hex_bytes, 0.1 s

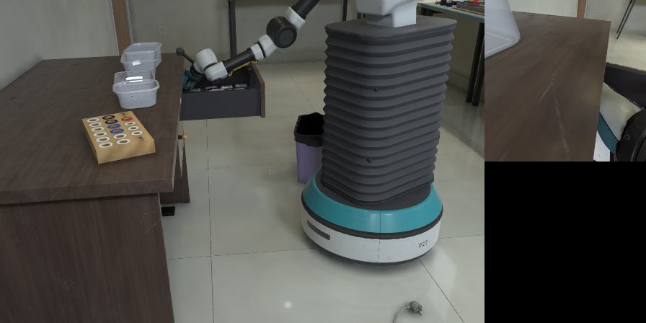R -294 544 1863, -56 82 -10, -19 -1 98, 0, tips 16 41 126, 20 53 126, 6 45 63, -10 43 56, -22 42 51. Base. Camera 1141, -1 42 91, 100 3 0

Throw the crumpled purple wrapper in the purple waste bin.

7F98327CC800800800FEE800800800800800800800800800800800800800800800800800800
